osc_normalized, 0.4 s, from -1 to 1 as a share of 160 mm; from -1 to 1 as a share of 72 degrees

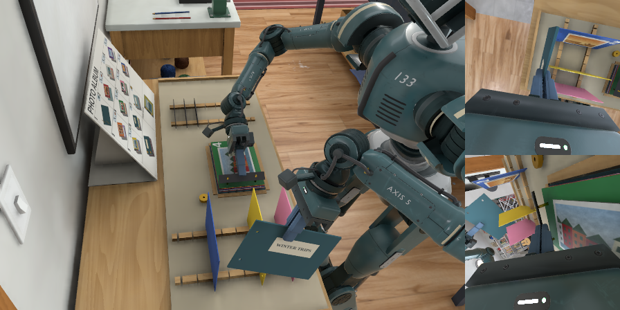R 439 -48 59, 8 88 -46, -3 -46 -89, 1. L 447 283 235, 39 9 -92, -9 -99 -14, 3. Base. Camera 698 691 884, -21 -69 -70, -97 25 5

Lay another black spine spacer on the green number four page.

[0.000, 0.000, -0.022, -0.003, 0.000, 0.000, 1.00, 0.000, 0.000, 0.000, 0.000, 0.000, 0.000, 0.99, 0.000, 0.000, 0.000]
